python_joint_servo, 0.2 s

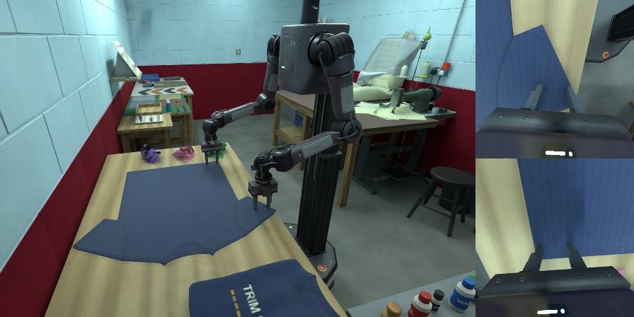R joints 4 9 -1 75 -39 -75 -50, 443 -240 815, 0 0 -100, 100 -3 0, 47. L joints -16 10 2 93 -39 -73 -53, 340 246 815, 0 0 -100, -100 3 0, 47. Torso joints 915. Base. Camera 716 1086 1463, -28 -86 -42, -95 31 0
right.servo_j([0.064, 0.164, -0.017, 1.300, -0.677, -1.307, -0.876])
right.gripper.move(0.047)
left.servo_j([-0.284, 0.179, 0.038, 1.628, -0.681, -1.279, -0.923])
left.gripper.move(0.047)
torso.move(0.915)
base.move(0.000, 0.000, 0.000)

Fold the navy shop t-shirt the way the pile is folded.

right.servo_j([0.071, 0.167, -0.025, 1.284, -0.670, -1.298, -0.878])
right.gripper.move(0.044)
left.servo_j([-0.277, 0.186, 0.027, 1.612, -0.672, -1.269, -0.923])
left.gripper.move(0.044)
